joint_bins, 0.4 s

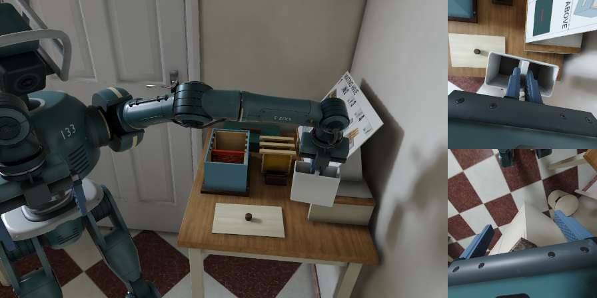R joints 124 27 -88 105 -56 98 -98, 347 -63 344, 0 0 -100, 0 100 0, 110. L joints 116 6 120 50 30 81 80, 506 547 257, -19 28 -94, 83 56 0, 9. Torso joints 363. Base. Camera 844 -97 762, -62 56 -54, 66 75 1

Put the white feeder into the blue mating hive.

128 128 128 127 128 129 128 255 166 95 122 236 124 82 94 15 127 128 128 128
